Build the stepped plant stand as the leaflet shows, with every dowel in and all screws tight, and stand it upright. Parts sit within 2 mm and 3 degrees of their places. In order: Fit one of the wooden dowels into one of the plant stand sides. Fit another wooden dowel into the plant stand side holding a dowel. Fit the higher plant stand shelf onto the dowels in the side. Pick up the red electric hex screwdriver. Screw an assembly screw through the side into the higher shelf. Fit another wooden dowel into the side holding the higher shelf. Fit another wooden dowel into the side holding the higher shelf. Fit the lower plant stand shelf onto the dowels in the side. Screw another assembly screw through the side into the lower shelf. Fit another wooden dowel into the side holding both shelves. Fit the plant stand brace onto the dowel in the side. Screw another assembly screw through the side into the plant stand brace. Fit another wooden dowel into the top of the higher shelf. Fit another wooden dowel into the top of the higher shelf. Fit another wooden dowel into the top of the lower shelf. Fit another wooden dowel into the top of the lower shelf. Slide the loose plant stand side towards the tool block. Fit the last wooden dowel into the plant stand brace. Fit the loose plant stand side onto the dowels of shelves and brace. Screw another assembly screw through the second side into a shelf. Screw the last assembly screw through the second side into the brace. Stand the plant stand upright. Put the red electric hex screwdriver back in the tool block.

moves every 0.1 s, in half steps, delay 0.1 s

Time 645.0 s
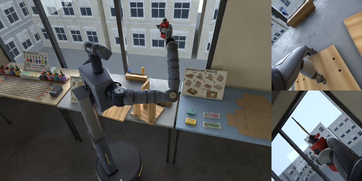C542 R530632561431493572570472565000t524533625i521547613m506533595r492532595l474544604e540702455 L437848584496598482477481405096t515512623i521404627m504393625r488393621l472396602e377754607

L486500468i499502500
L487500470
L486500471
L486500468498502501500
L486500468
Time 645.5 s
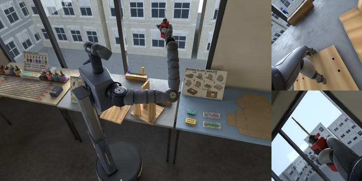C542 R530632561431493572570472565000t524533625i521547613m506533595r492532595l474544604e540702455 L434849576496598482476481405096t515512623i521401626m504393625r488393621l472396602e376756605

L488500474i499505501
L494500485i499506501
L496500495
Li499506501
hold
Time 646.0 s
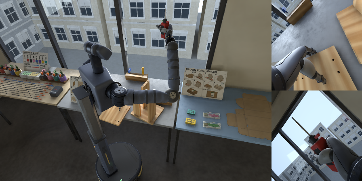C542 R530632561431493572570472565000t524533625i521547613m506533595r492532595l474544604e540702455 L433849573495598481475481405096t515512623i520404626m504393625r488393621l472396602e376757604

Li500505501
hold
hold
hold
hold
L500482503t500489501i500501500m500506500r500506500l500504502
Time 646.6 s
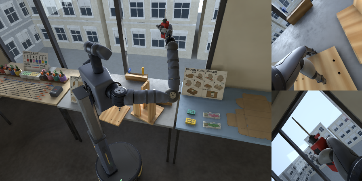C542 R530632561431493572570472565000t524533625i521547613m506533595r492532595l474544604e540702455 L433849573495598481475481405096t515512623i521406627m504393625r488393621l472396602e376757604

L501460504t500483501i500496499m500512500r500512500l501509505
L501436502i500495499m500512500r500512500
L499422498t500487500m500512500r500512500e492472523
L498424497t500493500m500512500r500512500l500508503e495472524
L499434496m500500501r500503500l500503501
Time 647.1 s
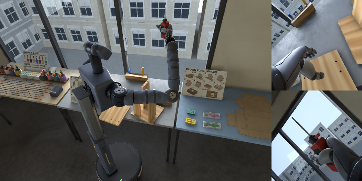C542 R529632561431493572570472565000t524533625i521547613m506533595r492532595l474544604e540702455 L433832573495598481475481405071t515492624i521401626m504410625r488410622l473406607e373751609

L500462497t501482499i500510501m500502500r500501500l500503501
L500486500t500498500i500502500m500504500r500503500l500505501
Li500509499m500505499l500507501
Li500507499m500505500r500505500
Li500509499m500503500
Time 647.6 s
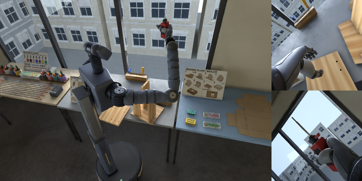C542 R529632561431493572570472565000t524533625i521547613m506533595r492532595l474544604e540702455 L433827573495598481475481405060t515488624i521411625m504415625r488416622l473415609e373749610

Lt501490500i500503501m500504500 B498500500
Lt502469494i500512500m500509499 B492500502
Lt500501500i500503500m500501500 B482500505
Lm500498500 B471500508
L491498494502500499500 B461500510
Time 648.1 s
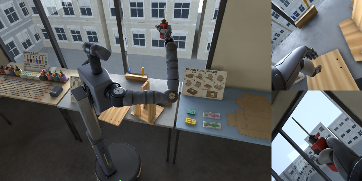C542 R525633559430493571570472566000t524533625i521547613m506533595r492532595l474544604e535702452 L427828570495598481477480405046t515480624i521419625m504420625r488417622l473415609e366749605

L491498494 B452499513
Lt500503500 B445499515
B439499515
B435499515
B433499517
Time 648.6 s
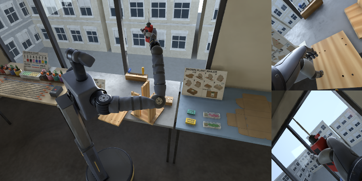C542 R495632547426493567566472570000t524533625i521547613m506533595r492532595l474544604e512702441 L398827552496598481482481404056t515488624i521418625m504418625r488417622l473415609e335750585

B433499517
B434499517
B437499516
B442499514
B449499512
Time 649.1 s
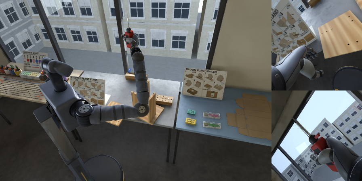C542 R466632532422493563562472573000t524533625i521547613m506533595r492532595l474544604e492702429 L369827532498598481487481403056t515488624i521418625m504418625r488417622l473415609e308750564

B458499510
B467500508
B477500505
B487500503
hold
